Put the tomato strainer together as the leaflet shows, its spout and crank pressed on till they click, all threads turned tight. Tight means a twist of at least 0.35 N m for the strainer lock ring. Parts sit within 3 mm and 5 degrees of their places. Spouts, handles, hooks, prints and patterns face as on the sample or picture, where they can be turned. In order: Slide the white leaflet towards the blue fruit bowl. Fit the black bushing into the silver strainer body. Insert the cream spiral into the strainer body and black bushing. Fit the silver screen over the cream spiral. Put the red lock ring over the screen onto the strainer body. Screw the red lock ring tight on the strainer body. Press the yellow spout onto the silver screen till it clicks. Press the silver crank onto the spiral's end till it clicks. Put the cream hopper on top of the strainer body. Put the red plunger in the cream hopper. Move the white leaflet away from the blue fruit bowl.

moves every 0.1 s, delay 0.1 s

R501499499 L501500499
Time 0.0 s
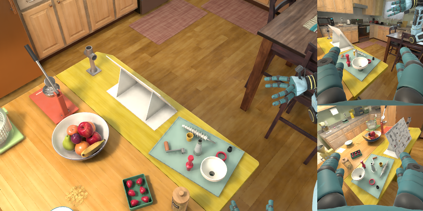C551 R621731459405532499506522597112t519434631i519566631m481566631r481434631e699784470 L584761348500507600600496500112t519566631i519434631m481434631r481566631e636811279

B500498501
B501493502
B501486504
L502499502 B502478506
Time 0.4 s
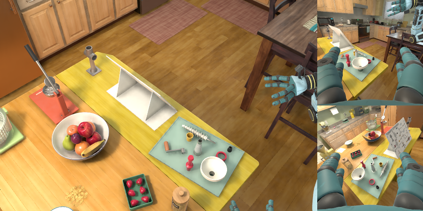C551 R620731459405532499506522597112t519434631i519566631m481566631r481434631e699783472 L584761348500507600600496500112t519566631i519434631m481434631r481566631e637811280

B503471509
B503464511
B504458512
B504453513
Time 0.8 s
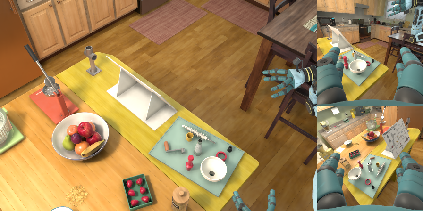C551 R622731471406533496503522597112t519434631i519566631m481566631r481434631e700783483 L589761358497507600600496503112t519566631i519434631m481434631r481566631e642811290

B505448515
B506444517
R502500501 B506440518
B506437518
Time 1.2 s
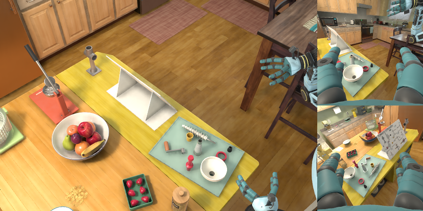C551 R623731490406532491499522598112t519434631i519566631m481566631r481434631e701783505 L595761376492507599600496508112t519566631i519434631m481434631r481566631e651811309

B507435519
B507434520
B507433520
B507433520
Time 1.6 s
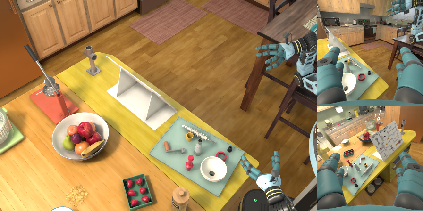C551 R623731513406532486493522597112t519434631i519566631m481566631r481434631e700783532 L602761398487507599599496514112t519566631i519434631m481434631r481566631e662811334

B507434519
B506436519
B506438518
B506442517
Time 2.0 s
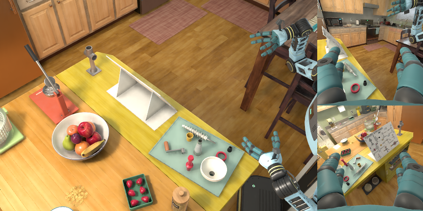C551 R622731537407532481488522597112t519434631i519566631m481566631r481434631e698783559 L608761420481507598598496519112t519566631i519434631m481434631r481566631e671811360

B505446516
B504451515
B504456513
B504462511
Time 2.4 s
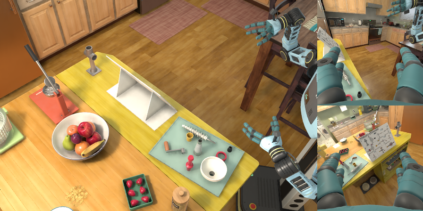C551 R621731556408532476483522596112t519434631i519566631m481566631r481434631e695783582 L612761438477507597597496524112t519566631i519434631m481434631r481566631e678811382

B503468509
B502475507
B502482505
B501490503
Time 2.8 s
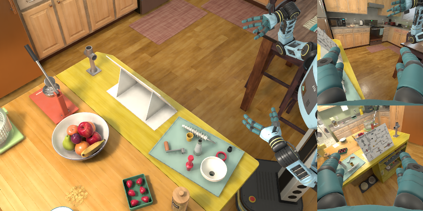C551 R620731565409532474481522596112t519434631i519566631m481566631r481434631e693783596 L613761448474507596596496526112t519566631i519434631m481434631r481566631e681811395

hold
hold
hold
hold
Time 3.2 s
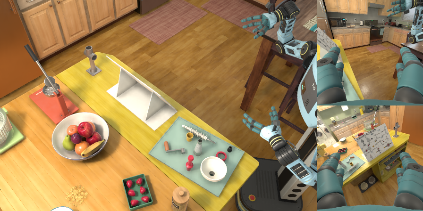C551 R619731566409532474480522596112t519434631i519566631m481566631r481434631e692783599 L613761449474507596596496527112t519566631i519434631m481434631r481566631e682811398

hold
hold
R502496500e500497500 L502496500e500497500
R502488499e500489500 L502489499e500489500
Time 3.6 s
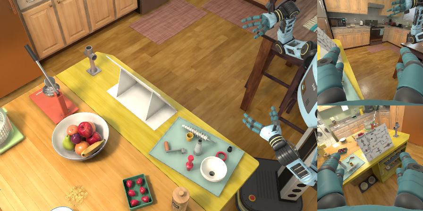C551 R619731567409532474480522595112t519434631i519566631m481566631r481434631e692783598 L613761450474507596596496526112t519566631i519434631m481434631r481566631e682811398

R502479498e500480501 L502480498e499481500
R501473499e500473502 L501473499e498475499
R501471499e500472501 L501471499e498474499
R501475500e500476499 L501475500e501474500
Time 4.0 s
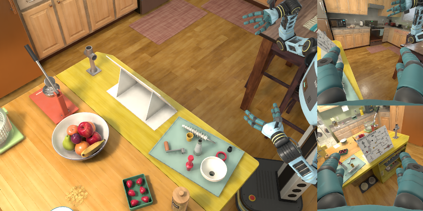C551 R619723567409532474480522596112t519434631i519566631m481566631r481434631e692777599 L613753449474507596596496526112t519566631i519434631m481434631r481566631e681805397

R501483499e500484497 L501483500e503480502
R502492499
R502497499
hold
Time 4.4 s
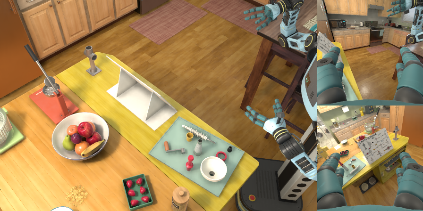C551 R619718567409532474480522596112t519434631i519566631m481566631r481434631e692771598 L613748450474507596596496526112t519566631i519434631m481434631r481566631e682798398

hold
hold
B500499502
B502494507
B504487515
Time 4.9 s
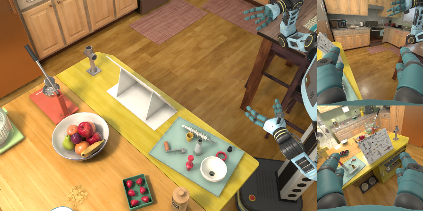C551 R619718567409532473480522595112t519434631i519566631m481566631r481434631e692771599 L613748449473507596596496527112t519566631i519434631m481434631r481566631e682798398

B506479523
B508472531
B511466539
B513461546
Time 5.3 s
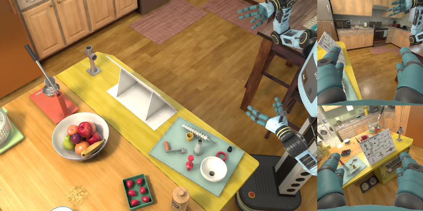C551 R611718569411532467473522594112t519434631i519566631m481566631r481434631e683771606 L615748452466507594594496534112t519566631i519434631m481434631r481566631e686798404

L500500500 B515455552
B517450558
B519446563
B520442567
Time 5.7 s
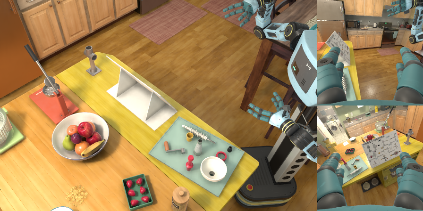C551 R594718573418532453458522588112t519434631i519566631m481566631r481434631e660771620 L616748457452507587587496549112t519566631i519434631m481434631r481566631e694798421

B521439570
B522437573
B523436575
B523435576
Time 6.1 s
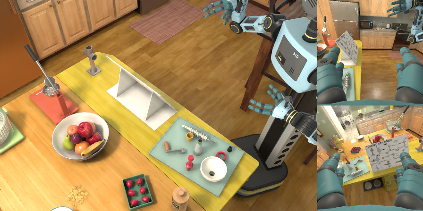C551 R570718574430532437441522577112t519434631i519566631m481566631r481434631e626771633 L616748466434507575575496566112t519566631i519434631m481434631r481566631e700798446

B523435576
B523436575
B522437574
B521440571
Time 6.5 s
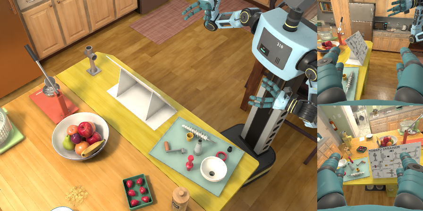C551 R545718570446532423425522562112t519434631i519566631m481566631r481434631e587771639 L614748474419507559559496581112t519566631i519434631m481434631r481566631e700798473

B520443567
B518446562
B516450557
B515455552
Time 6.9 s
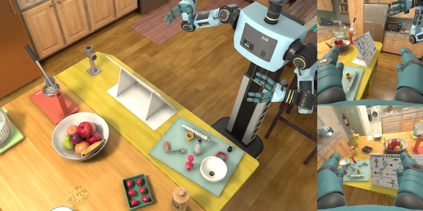C551 R525718561462532414414522546112t519434631i519566631m481566631r481434631e552771638 L611748481409507542542496591112t519566631i519434631m481434631r481566631e696798497

B513461546
B511467538
B508473531
B506480523
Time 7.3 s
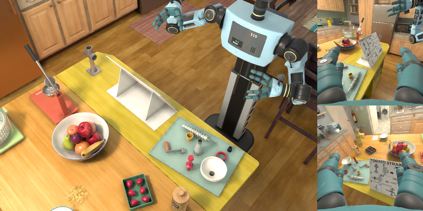C551 R512718553473532409409522535112t519434631i519566631m481566631r481434631e528771632 L608748485405507530530496595112t519566631i519434631m481434631r481566631e690798513

B504487515
B502494507
hold
hold
